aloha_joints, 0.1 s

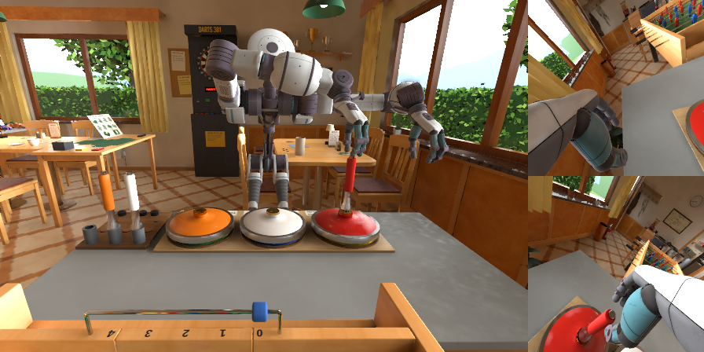R joints 139 2 -102 96 -110 75 -90, 679 281 336, 1 -1 -100, 99 16 1, 49, tips 21 23 153, 30 93 155, 6 93 154. L joints 112 93 -78 116 66 -68 47, 623 571 302, -1 1 -100, -94 -34 1, 50, tips 22 -23 153, 30 -93 154, 6 -93 154. Torso joints 406. Base. Camera 1563 -43 505, -96 1 -29, 1 100 1
[1.954, 1.622, -1.356, 2.026, 1.150, -1.188, 0.828, 0.42, 0.022, -0.023, 0.153, 0.030, -0.093, 0.154, 0.006, -0.093, 0.154, 2.429, 0.029, -1.772, 1.673, -1.918, 1.317, -1.568, 0.42, 0.021, 0.023, 0.153, 0.030, 0.093, 0.155, 0.006, 0.093, 0.154, 0.406, 0.000, 0.000, 0.000]

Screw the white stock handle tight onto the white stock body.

[1.955, 1.622, -1.355, 2.026, 1.150, -1.189, 0.828, 0.42, 0.022, -0.023, 0.153, 0.030, -0.094, 0.154, 0.006, -0.094, 0.154, 2.491, 0.039, -1.730, 1.652, -1.842, 1.352, -1.606, 0.42, 0.021, 0.023, 0.153, 0.030, 0.092, 0.155, 0.006, 0.093, 0.154, 0.405, 0.000, 0.000, 0.000]
